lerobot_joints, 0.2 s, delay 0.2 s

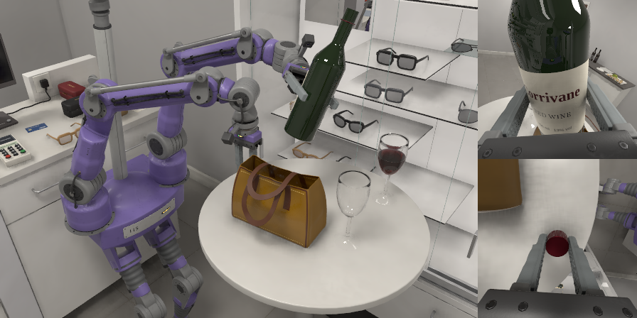R joints -28 19 72 -3 83 -67, 457 62 1128, 0 0 -100, -100 -8 0, 32. L joints 6 12 64 92 41 107, 657 89 1397, 82 -57 -9, -50 -78 38, 71. Torso joints 292. Camera 1143 -686 1803, -59 62 -53, 74 67 -3
{"right_j1.pos": -27.6, "right_j2.pos": 19.0, "right_j3.pos": 71.6, "right_j4.pos": -3.3, "right_j5.pos": 83.4, "right_j6.pos": -66.6, "right_grip.pos": 40, "left_j1.pos": 6.1, "left_j2.pos": 11.7, "left_j3.pos": 63.7, "left_j4.pos": 91.6, "left_j5.pos": 41.0, "left_j6.pos": 107.0, "left_grip.pos": 89, "t1.pos": 291.6}

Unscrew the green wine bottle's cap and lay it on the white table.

{"right_j1.pos": -27.5, "right_j2.pos": 18.3, "right_j3.pos": 74.8, "right_j4.pos": -3.2, "right_j5.pos": 83.2, "right_j6.pos": -66.9, "right_grip.pos": 0, "left_j1.pos": 6.1, "left_j2.pos": 12.6, "left_j3.pos": 62.8, "left_j4.pos": 91.9, "left_j5.pos": 41.7, "left_j6.pos": 108.1, "left_grip.pos": 77, "t1.pos": 291.8}
